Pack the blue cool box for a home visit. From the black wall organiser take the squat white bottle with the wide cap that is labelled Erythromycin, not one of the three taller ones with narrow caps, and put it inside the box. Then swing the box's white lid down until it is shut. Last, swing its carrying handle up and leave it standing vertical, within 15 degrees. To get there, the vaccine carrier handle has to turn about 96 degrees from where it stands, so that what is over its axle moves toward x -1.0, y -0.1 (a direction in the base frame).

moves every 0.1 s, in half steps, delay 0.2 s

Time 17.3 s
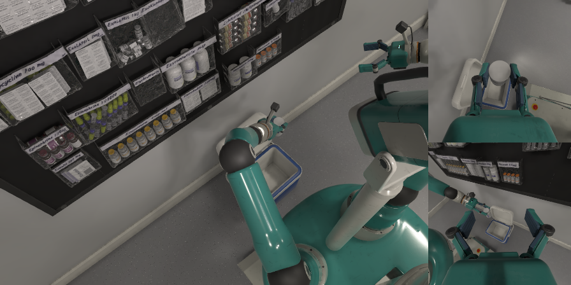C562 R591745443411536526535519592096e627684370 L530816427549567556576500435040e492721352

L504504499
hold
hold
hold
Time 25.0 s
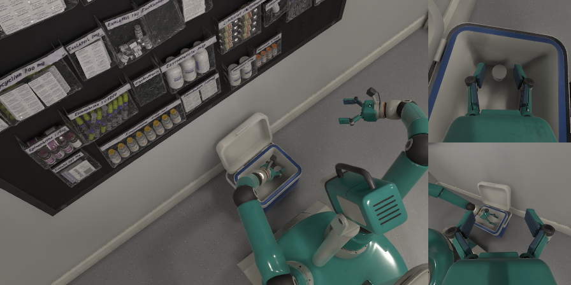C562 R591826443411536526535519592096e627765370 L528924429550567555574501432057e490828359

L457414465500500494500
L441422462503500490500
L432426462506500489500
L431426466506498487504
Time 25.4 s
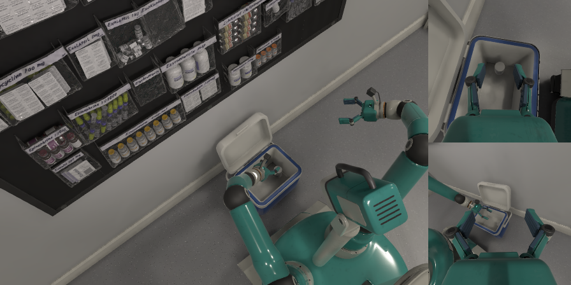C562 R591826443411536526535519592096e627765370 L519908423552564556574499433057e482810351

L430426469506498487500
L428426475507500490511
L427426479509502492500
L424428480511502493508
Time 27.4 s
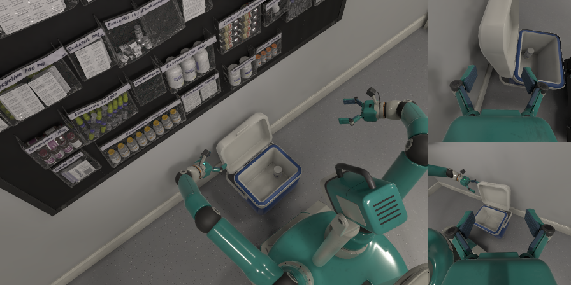C562 R590828444411536526535521592096e627766371 L461888426553558561575501434087e460817336

R466576533475504505500 L530528532502500501491
R463590537471506505500 L530516518505504504500
R463592537469506505491 L527498494512508508483
R464590535472506504500 L525482474520512510500
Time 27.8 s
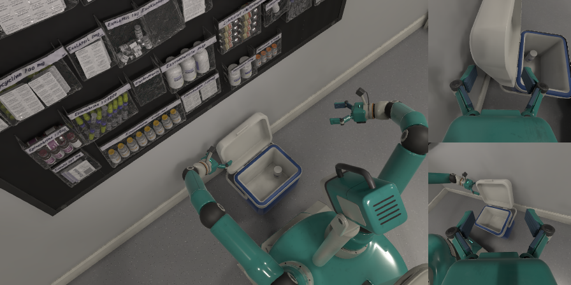C562 R583845451410537521536539585096e629775385 L468895432554558561574503432086e463822341

R466592535472508504483 L531478462521518513491
R466594535472510504500 L534480454522520516500
R466594533472510504489 L536484453524520516500
R466592533472510502500 L534490452526520517500
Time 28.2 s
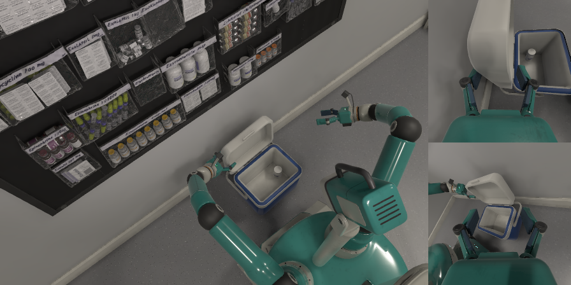C562 R574869460409539517539560570078e628790401 L475890423556553564563524426069e462812336

R467594531472512502490 L536494453526520517500
R466594529472512504500 L535500455524520518500
R462594528473512504490 L535504457524520518500
R460594525474512502500 L534510458526520519500
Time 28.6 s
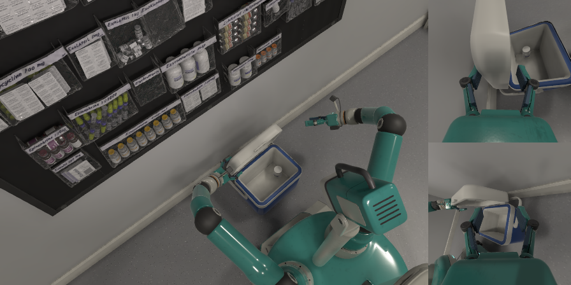C562 R567888466409540515541573554064e624808413 L482890414558549565549543424069e460806331

R458592520474514502497 L534516460525520521500
R455592517474514502500 L535520463523520520500
R451590514475514505500 L534524467523520520500
R446588510475512505500 L531528468525518521500
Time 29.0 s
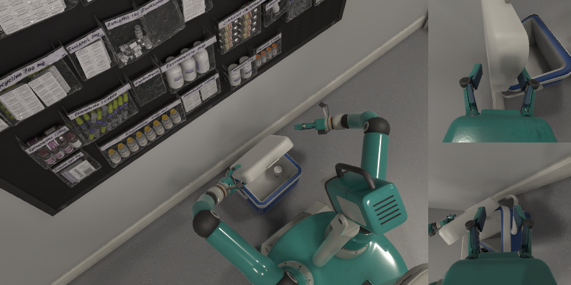C562 R557909471410541515543583534056e617827420 L490894405560545566531563428069e459806330

R442586505476512503500 L531530470525518521500
R437580499476512503500 L530536472523518520500
R440572496478512503500 L527538473523518520500
R449554494484508503500 L524538476523518520500
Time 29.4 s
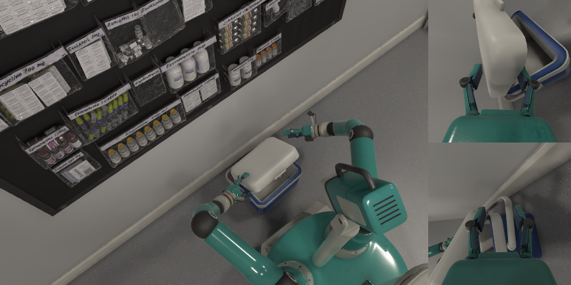C562 R544929472410541514542590513056e607847422 L496902399562543565510578439069e457811330

R464536493489506501500 L519538479521516519500
R482516496 L514536483515514517500
L507532485508510515500
R502496501500500500500 L498524487500506513500
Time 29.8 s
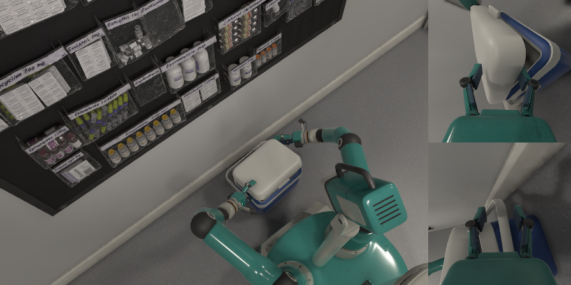C562 R536938471410541515542591503056e601857421 L501911394564542564492587452069e455819332

L491516489493502510500
L490512493491500508500
L492510493494500506500
L492510493494500505500
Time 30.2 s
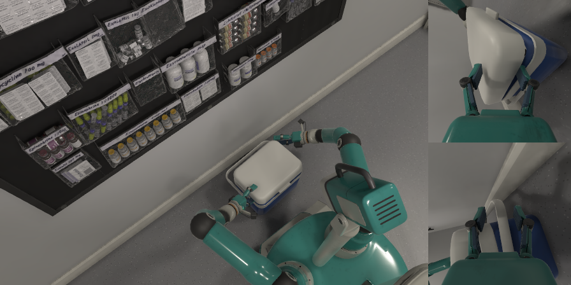C562 R536938471410541515542591503056e601857421 L500916392562548562484585450068e455821332

L493508496497500503500
L494506494
L492502493
L488500490
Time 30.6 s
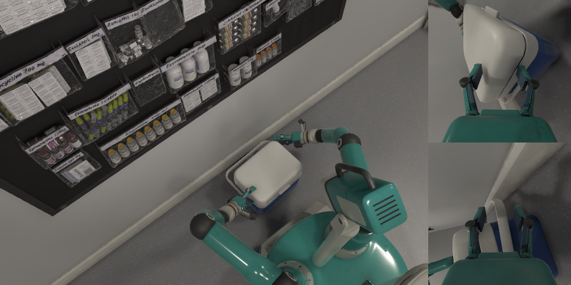C562 R536938471410541515542591503056e601857421 L498919391561551561482584448069e454821331

L485498487
L481490481
L477478474
L473460466
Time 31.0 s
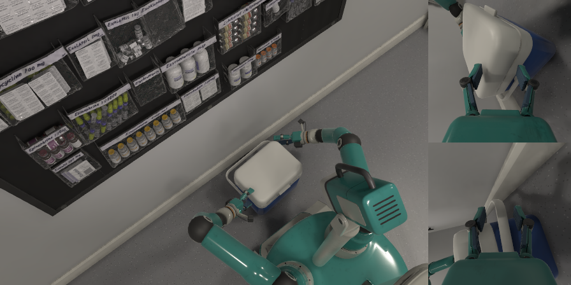C562 R536938471410541515542591503056e601857421 L495918388561551561482584448069e452821328

L471446459
L474450462
L481462473
L492478485
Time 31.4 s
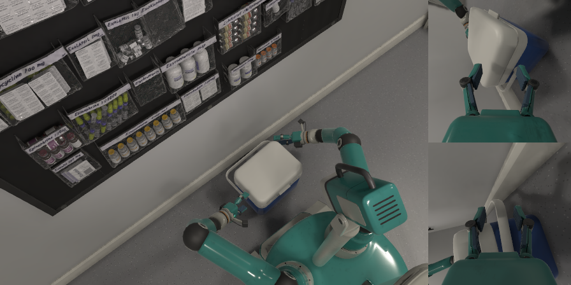C562 R536938471410541515542591503056e601857421 L488909380561551561482583448069e449812319

hold
L500498500
hold
hold
hold
